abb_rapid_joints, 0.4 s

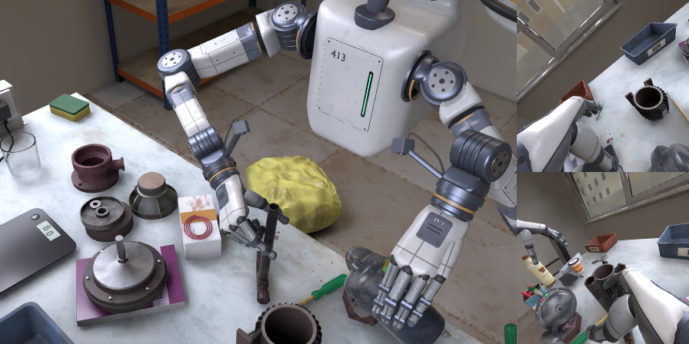R joints 62 40 -78 104 -90 25 -134, 420 79 154, -34 78 -52, 92 40 0, 50, tips 15 2 124, 15 91 126, 6 44 74, -10 40 66, -21 39 60. L joints 40 58 -4 111 60 -101 20, 446 327 246, 0 0 -100, -100 0 0, 96, tips 15 12 123, 21 -106 124, 4 -106 125, -13 -107 122, -28 -104 102. Torso joints 506. Camera 979 464 874, -60 -47 -64, -64 76 5
T_ROB_R: MoveAbsJ [62.0,39.9,-78.1,103.9,-90.3,25.4,-134.4], vmax, fine, tool0;
T_ROB_R: g_MoveTo 50.3;
T_ROB_R: Set_thumb [15.3,2.1,124.1];
T_ROB_R: Set_index [15.4,91.3,125.7];
T_ROB_R: Set_middle [5.8,43.6,74.3];
T_ROB_R: Set_ring [-9.7,39.8,65.6];
T_ROB_R: Set_little [-21.5,39.1,59.7];
T_ROB_L: MoveAbsJ [40.3,58.1,-3.7,110.9,60.0,-101.0,20.0], vmax, fine, tool0;
T_ROB_L: g_MoveTo 96.0;
T_ROB_L: Set_thumb [15.0,12.0,123.1];
T_ROB_L: Set_index [21.1,-105.7,124.2];
T_ROB_L: Set_middle [4.0,-106.2,125.3];
T_ROB_L: Set_ring [-12.6,-106.9,121.5];
T_ROB_L: Set_little [-28.2,-104.4,102.2];
Set_torso [506.1];

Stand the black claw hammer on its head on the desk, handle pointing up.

T_ROB_R: MoveAbsJ [61.9,40.3,-77.7,103.8,-89.1,25.7,-135.6], vmax, fine, tool0;
T_ROB_R: g_MoveTo 49.4;
T_ROB_R: Set_thumb [14.9,3.2,124.2];
T_ROB_R: Set_index [15.5,90.9,125.4];
T_ROB_R: Set_middle [5.8,44.1,74.4];
T_ROB_R: Set_ring [-9.7,39.8,65.8];
T_ROB_R: Set_little [-21.2,38.7,59.0];
